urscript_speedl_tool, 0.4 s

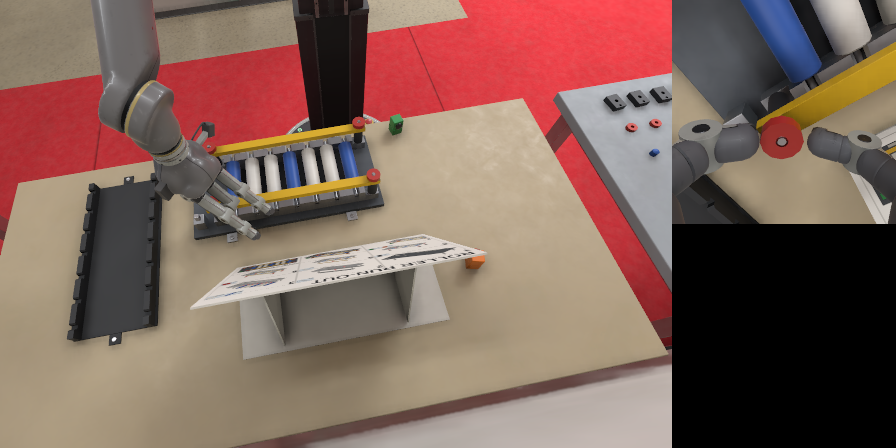R -283 652 368, 4 100 -3, 91 -5 -40, 33, tips 0 -29 158, 30 123 159, 0 27 161, -30 125 157. Base. Camera 1594, -3 90 44, 100 3 0

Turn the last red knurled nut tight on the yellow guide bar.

speedl(in_tool([0.000, 0.000, 0.000, 0.01, 0.02, -0.06]), a=5)
rq_move(200)
set_thumb([0.000, 0.000, 0.000])
set_index([0.000, 0.000, 0.000])
set_middle([0.000, 0.000, 0.000])
set_ring([0.000, 0.000, 0.000])
set_base([0.000, 0.000, 0.000])
